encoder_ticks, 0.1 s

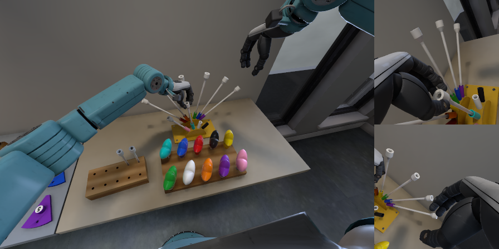R joints 113 64 -83 112 78 -83 48, 489 -300 422, 0 0 -100, 100 0 0, 36, tips 15 21 124, 24 72 125, 7 73 125. L joints 75 1 -69 63 61 -51 15, 579 -122 239, 1 -23 -97, -71 68 -17, 13, tips 15 -32 124, 24 -59 125, 6 -60 125. Torso joints 370. Base. Head -13 48. Camera 125 -18 625, 65 -15 -74, -23 -97 0
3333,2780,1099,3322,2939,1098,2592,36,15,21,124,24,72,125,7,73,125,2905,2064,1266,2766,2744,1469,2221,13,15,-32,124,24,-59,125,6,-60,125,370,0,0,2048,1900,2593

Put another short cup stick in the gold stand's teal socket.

3333,2780,1099,3322,2939,1098,2592,36,15,21,124,24,72,125,7,72,125,2897,2063,1269,2755,2754,1480,2200,0,15,-41,121,23,-54,124,6,-54,122,370,0,0,2048,1900,2593
